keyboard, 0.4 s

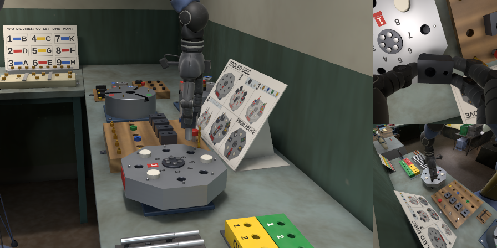R 20 360 1106, 0 100 0, 14 0 99, 47, tips 0 -35 176, 15 34 178, -15 34 178. Camera 1356, 1 33 94, 100 -3 0

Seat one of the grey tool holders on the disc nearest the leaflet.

> d8 f14 s18 e19 x15
